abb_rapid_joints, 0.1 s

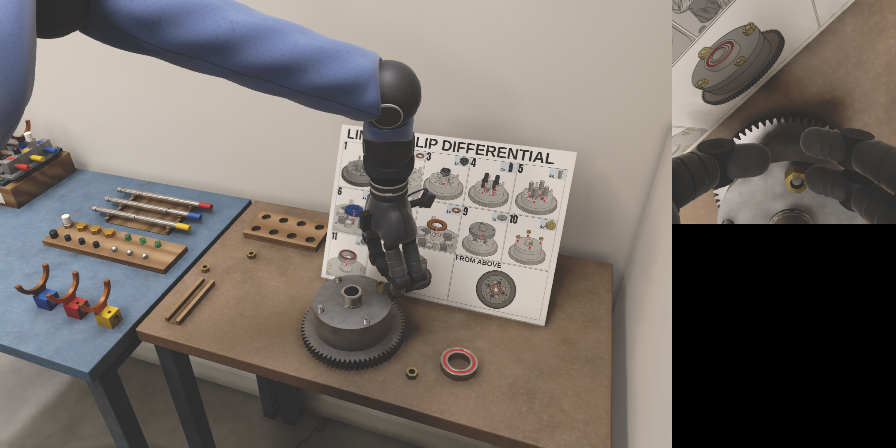R joints 113 14 111 93 61 20 -29, 587 -811 881, 0 0 -100, -98 -18 0, 22, tips 0 -21 158, 15 21 160, -15 27 162. Torso joints 616. Base. Camera -131 -588 1524, 81 -15 -57, -22 -97 -6
MoveAbsJ [112.8,14.2,111.4,93.3,61.2,20.0,-29.0], vmax, fine, tool0;
g_MoveTo 22.3;
Set_thumb [0.0,-21.1,158.2];
Set_index [15.2,20.7,160.0];
Set_middle [-15.2,26.7,161.7];
Set_torso [616.2];
Set_base [0.0,0.0,0.0];

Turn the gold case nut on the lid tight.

MoveAbsJ [112.8,12.4,111.5,95.8,61.1,18.9,-29.3], vmax, fine, tool0;
g_MoveTo 19.3;
Set_thumb [0.0,-20.7,158.4];
Set_index [15.2,20.4,159.9];
Set_middle [-15.2,20.2,159.4];
